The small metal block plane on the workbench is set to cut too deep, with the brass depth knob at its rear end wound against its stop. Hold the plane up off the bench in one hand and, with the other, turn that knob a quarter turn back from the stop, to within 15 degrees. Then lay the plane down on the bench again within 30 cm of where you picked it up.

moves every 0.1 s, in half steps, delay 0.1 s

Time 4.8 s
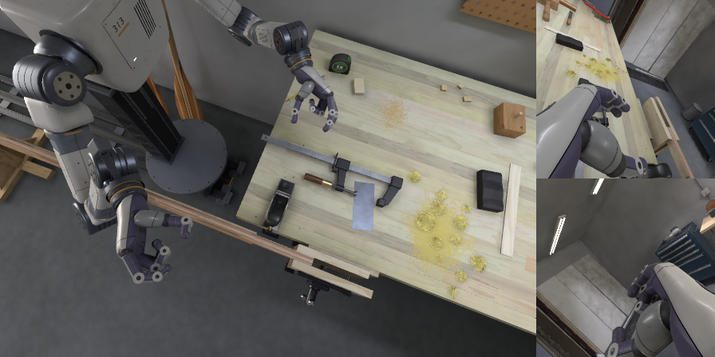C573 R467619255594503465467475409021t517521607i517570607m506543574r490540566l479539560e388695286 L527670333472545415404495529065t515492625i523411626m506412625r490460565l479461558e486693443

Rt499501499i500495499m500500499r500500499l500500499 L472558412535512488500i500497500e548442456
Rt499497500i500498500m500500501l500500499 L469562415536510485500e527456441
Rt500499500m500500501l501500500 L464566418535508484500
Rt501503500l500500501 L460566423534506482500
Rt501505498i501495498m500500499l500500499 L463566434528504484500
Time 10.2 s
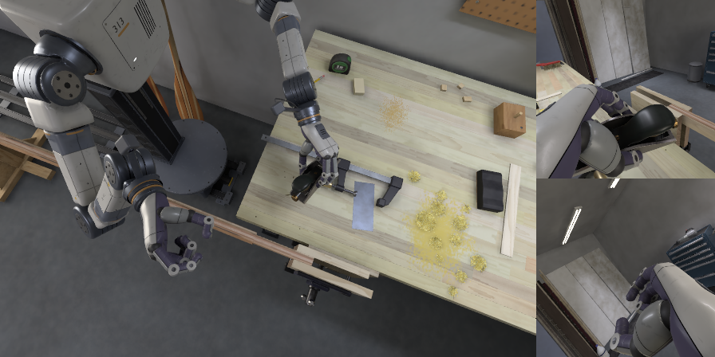C573 R483621259596512474480462410014t517526606i517567607m506543574r490540566l478539560e392691282 L533677309487574434431541559044t514483624i523425625m506424625r490458556l478458551e507657437

R599504532479482526500e545460470 L539452544469510475500
R598500535479482526500e550456471 L535452541469506475500t506461487r500499499
R592498537479482526500e555456478 L531454539469504475500
R590496541480482528500e562458485 L527452540467502476500
R585494544480484528500e565458490 L524454539467498476500
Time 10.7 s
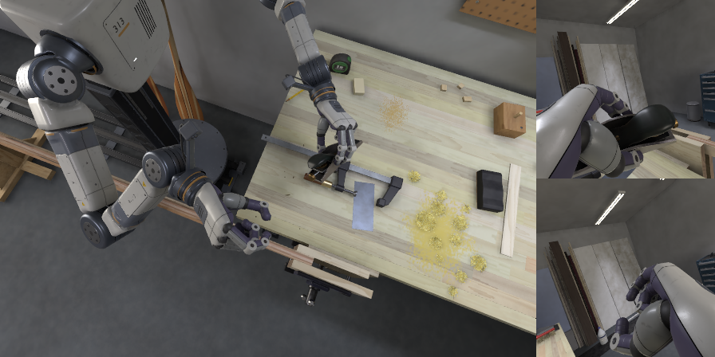C573 R508622268594531484504445417014t517526606i517567607m506543574r490540566l478539560e406680276 L543666319497556417446569548044t514484624i523425625m506425625r490457556l478458551e507660449

R581492549480484528500e565458493 L523452538469496475500
R575492554480484528500e567458499 L520452537469494475500
R570492557480484528500e565458504 L519452535469492475500
R563492561479486526500e563460508 L514454532472490476500
R557492567479486526500e563458511 L514452532470488474500
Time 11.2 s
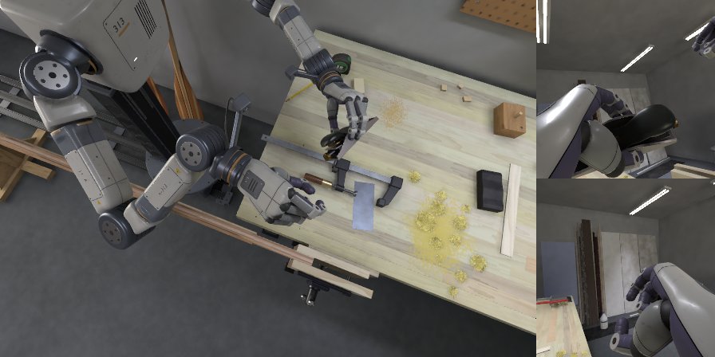C573 R527621282586551489529435430014t517526606i517567607m506543574r490540566l478539560e423670276 L549654327512531406462589525044t515484624i523426625m506426625r490457556l478458551e501673452

R551494572477486527500 L514452532470488474500
R546494575477486527500 L514454532473486475500
R541498583477488527500 L512450528473484475500t505460487i498517496m500516495
R539500590477488527500 L512450528473484475500
R536502589479490526500e562458535 L512450528475482473500
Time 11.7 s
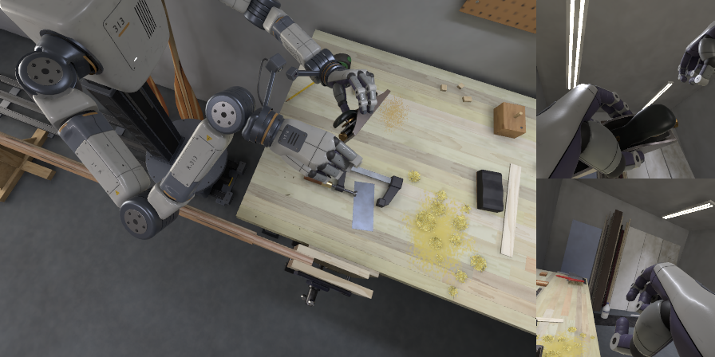C573 R538622301573567486552433447014t517526606i517567607m506543574r490540566l478539560e439660282 L553641335528504404481598499044t516485625i523426625m506426625r490457556l478458551e495682448

R535504580481492522500e556462537 L516450530478482474500
R529504565487496516500e545472535 L515452526479482476500
R522504548491498511500e535482530 L516456523481484479500
R515502529e519490518 L511464517485486481500
L510468515488490486500
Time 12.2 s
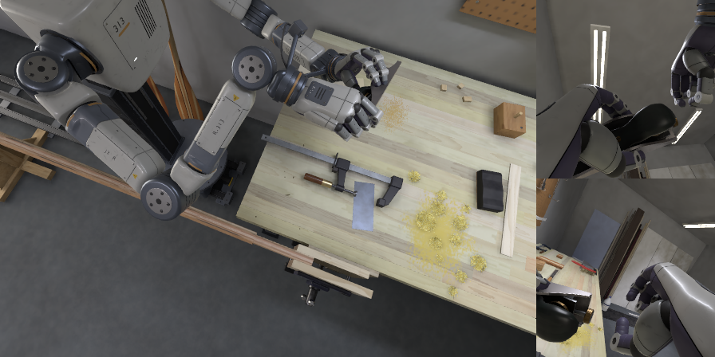C573 R546623316563575480563435457014t517526606i517567607m506543574r490540566l478539560e450653290 L558629342541480411504598480044t517485625i523426625m506426625r490457556l478458551e494684442

R499498503500500500500 L506478508493494493500
hold
L498494501499500498500
Lt502459487i499517496m500515496
hold
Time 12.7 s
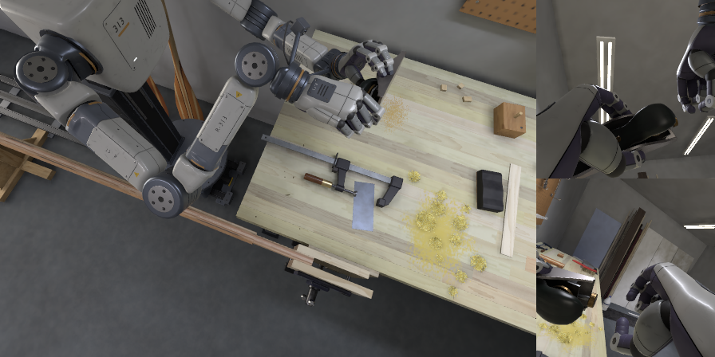C573 R546623316563575480563435457014t517526606i517567607m506543574r490540566l478539560e450653290 L559627343542477412507597478044t517485625i523426625m506426625r490457556l478458551e494683441

hold
hold
L497494499
R496498501 L496494501
hold
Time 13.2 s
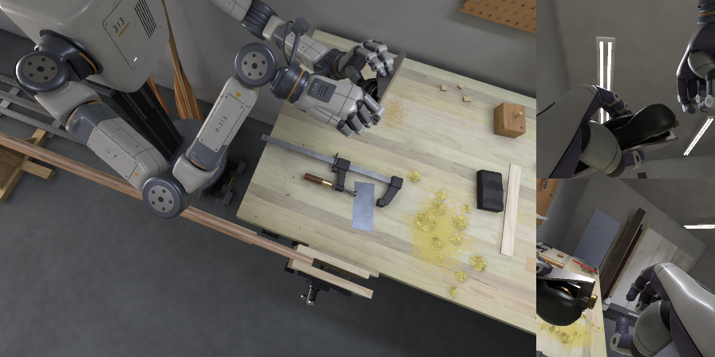C573 R546623316563575480563435457014t517526606i517567607m506543574r490540566l478539560e450653290 L559627343542477412507597478044t516485625i523426625m507426625r490457556l478458551e494683441

hold
hold
R504504509
R509508520
R517510532499500503500
R521510534499502503500
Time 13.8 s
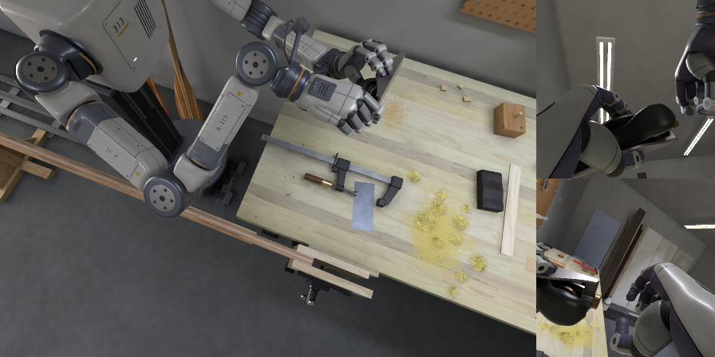C573 R547624319563575480564436457014t517526606i517567607m506543574r490540566l478539560e452653293 L559627343542477412507597478044t516485625i523426625m507426625r490457556l478458551e494683441

R520506533
R515504526
R510500518
R507500510
hold
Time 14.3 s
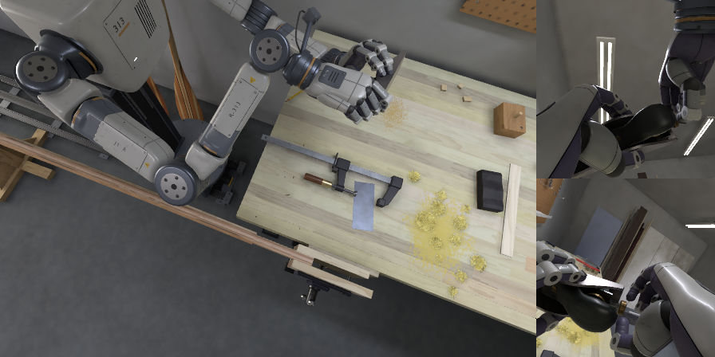C573 R551626325562576480564436457014t517526606i517567607m506543574r490540566l478539560e455652298 L559627343542477412507597478044t516485625i523426625m507426625r490457556l478458551e494683441

hold
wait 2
R497500502t500503499i500497499m500500499r500500499l500500499
Rt501507498i501494498m500500497r500500497l501500497
Rt501511496i502490496
Rt501511496i501491496m500500497r500500497l501501497
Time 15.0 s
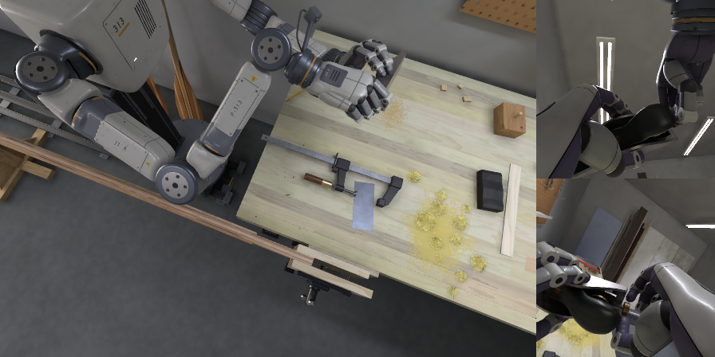C573 R552626325562576480564436457008t517531605i518563606m506543572r490540564l479539558e456653298 L559627343542477412507597478044t516485625i523426625m507426625r490457556l478458551e494683441

Rt502513495i502488495m500500497r500500497l501500498
Rt502512495i502490495m500500497l500500498
Rt502513494i502488494m500500497r500500497l500500498
Rt502515491i503486492m500500497l500500498
Ri503485491m500500497r500501497l500501498
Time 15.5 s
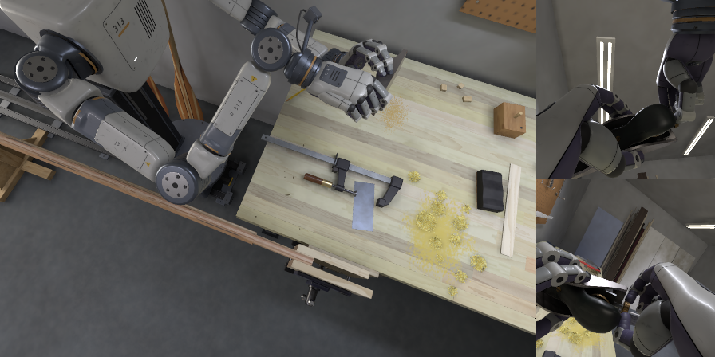C573 R551626325562576480564436457005t517534606i518562606m506543567r490540560l479540554e455653298 L559627343542477412507597478044t515485625i523426625m507426625r490457556l478458551e494683441

Rt503519489i504482490m500500497l500501498
Rr500501498 L497496499
R497498502491498487500m500501498r500501498l500501499 L497494499503500505500
R496498501474494465500 L498490501512502514500
R494500502469492458500e464536469 L497492502514504517500
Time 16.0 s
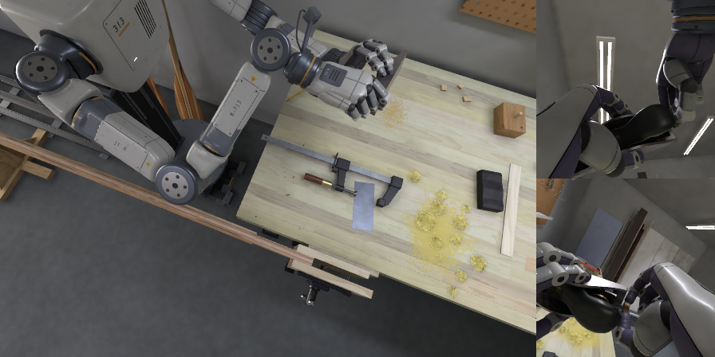C573 R552626325567571478560431460004t517534606i518562608m506544564r490541557l478541552e453656296 L559627343542479412504598479044t515484624i523426625m507426625r490457556l478458551e494683442

Ri504481487m500501499r499502499l500501499 L497494502
R497498502494498492500t502517491
Lt503460487m499516494
hold
R498498501498500497500
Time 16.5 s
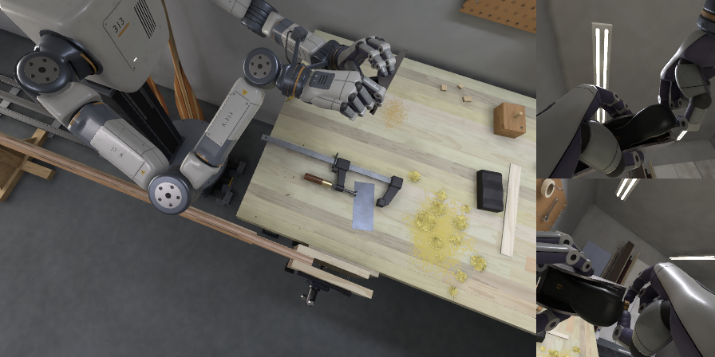C573 R552625325577557472550419471004t519535604i519563609m506545563r490543556l478542551e450658293 L559627343542486410498599484044t515485625i523426625m507426625r490457555l478458551e494683444

R496498501492498488500t501517492i504479485 L497496499505500504500
R497498502486496483500 L497494499507502507500
R497498502488496486500 L498496501507502507500
R498498501494498492500
hold
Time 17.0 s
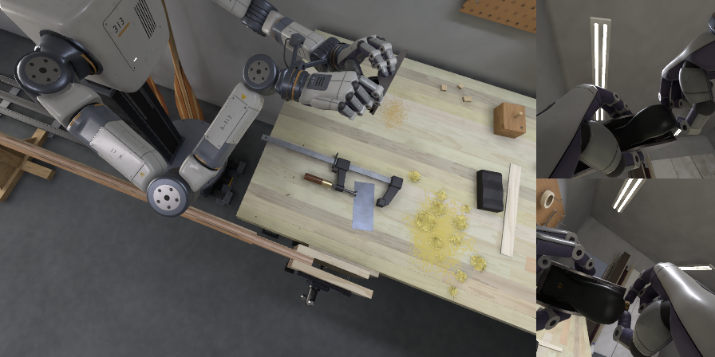C573 R552625325582549470544413477005t518535604i518563609m506545563r490543556l478542551e448660292 L559626343542490410495599487044t515485625i523426625m506426625r490457555l478458551e494683445

hold
hold
R496498501482496476500 L498492501508502509500
R496500501467492457500e468532481 L498490501514504517500
R494502502472492466500t502515493i505481486 L498492501513502515500
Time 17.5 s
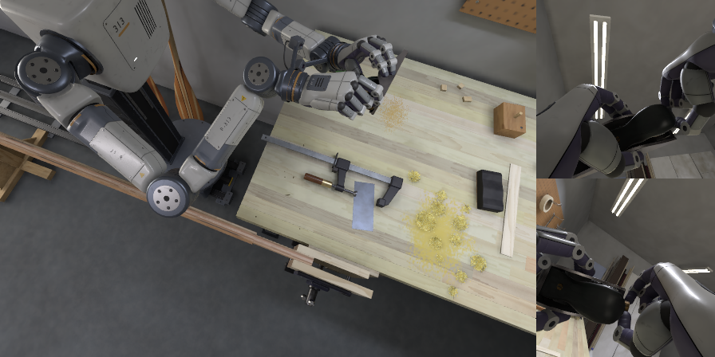C573 R552625325587538468535408484005t518534605i518562609m506545563r490543556l478542551e445664290 L559626343541494409491599489044t515485625i523426625m506426625r490457555l478458551e495683446

R496500501487496485500t502516493i505480485
Rt501517492i505480484
hold
R498498501t501517493
R497498499491498487500 L500496500506502506500t505459487i499516497m499515496
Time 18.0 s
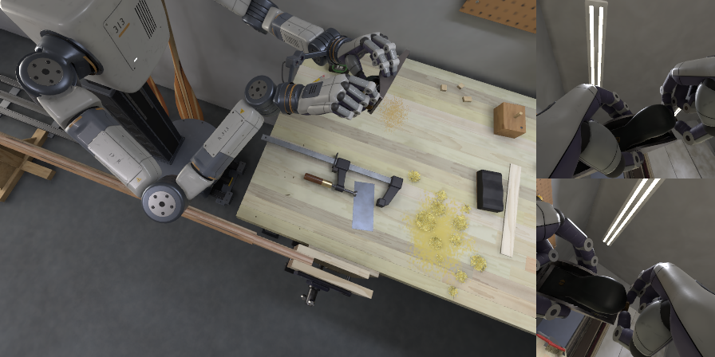C573 R552625326591526468526404493005t518534605i518562609m506545563r490543556l478542551e444665289 L559626343541499409486599493044t514485625i523426625m507426625r490457555l478458551e495683447

R496498498474494465500 L500492500513504515500
R497502499469492461500 L500492500516504516500
R498504501479494476500 L498494501509502511500
hold
Rt501515494i504483488
